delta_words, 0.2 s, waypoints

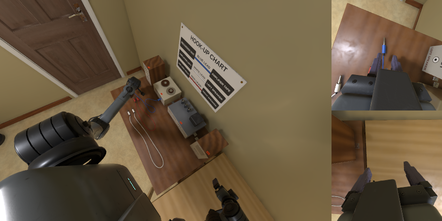R 310 725 -145, 26 94 23, 66 0 -75, 94. L -275 794 557, -30 88 37, 77 0 64, 30. Base. Head 49 66. Camera 866, 0 91 41, 100 0 0

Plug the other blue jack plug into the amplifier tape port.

R right 0 tipaway 0 L left 11 down 1 away 5 ccw 6 B500500500 E499500
